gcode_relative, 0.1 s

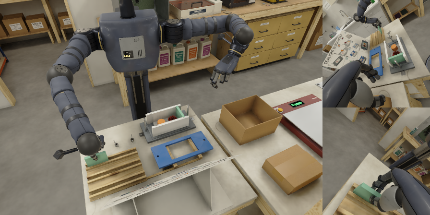R 570 -219 67, 0 0 -100, -98 -20 0, 7, tips 15 37 125, 24 59 126, 6 59 125, -10 41 64, -21 39 58. L 389 371 224, 0 0 -100, -51 86 0, 37, tips 15 -21 125, 23 -73 125, 6 -73 125, -10 -40 66, -22 -39 60. Base. Camera 1110 -3 774, -74 10 -67, 17 98 -4

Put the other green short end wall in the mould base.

T1 G91 G1 X0.0 Y0.0 Z0.0 A0.0 B0.0 C0.0 S0.0
T1 M100 (index) -0.4 -1.9 -0.9
T1 M100 (middle) 0.1 -0.9 -1.0
T1 M100 (ring) 0.0 0.0 -2.1
T1 M100 (little) 0.4 0.0 -1.1
T2 G91 G1 X0.0 Y0.0 Z0.0 A0.0 B0.0 C0.0 S36.8
